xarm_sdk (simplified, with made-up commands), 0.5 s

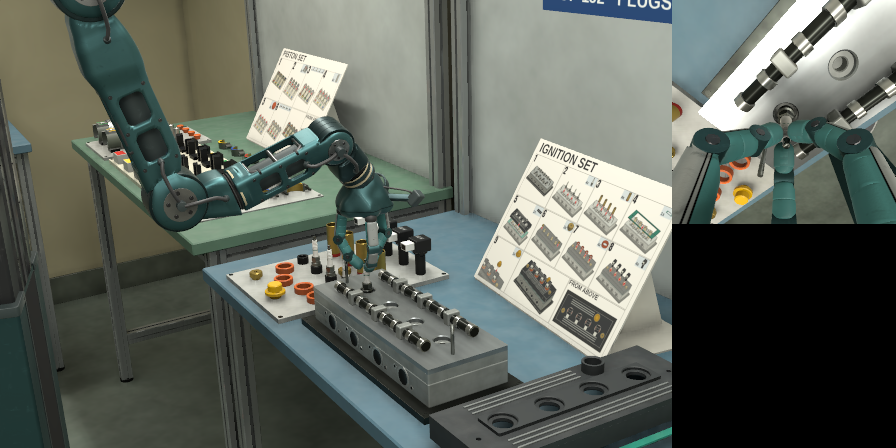R 479 103 118, 0 0 -100, -84 -54 0, 8, tips 0 -10 150, 11 6 151, -12 7 151. Base. Camera 181 -1392 715, 16 93 -33, 98 -18 -6
arm.set_servo_cartesian([479.3, 103.2, 118.4, 180.0, 0.2, -57.2])
arm.set_gripper_position(46)
arm.move_thumb(0.0, -10.2, 149.8)
arm.move_index(11.2, 6.5, 151.0)
arm.move_middle(-12.0, 6.9, 151.1)
base.move(0.0, 0.0, 0.0)

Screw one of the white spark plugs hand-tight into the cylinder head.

arm.set_servo_cartesian([479.3, 104.2, 117.6, 179.6, 0.2, 8.4])
arm.set_gripper_position(45)
arm.move_thumb(0.0, -13.2, 151.3)
arm.move_index(11.5, 6.6, 151.2)
arm.move_middle(-11.7, 7.1, 152.1)
